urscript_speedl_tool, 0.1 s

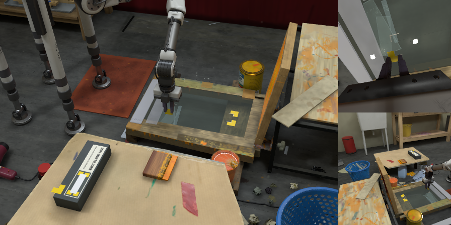R -64 1241 1349, 0 100 0, 95 0 -30, 19. Base. Camera 1359, -3 68 73, 100 5 0

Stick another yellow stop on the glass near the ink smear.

speedl(in_tool([-0.004, 0.004, 0.028, 0.00, 0.00, 0.00]), a=5)
rq_move(211)
set_base([0.000, 0.000, 0.00])
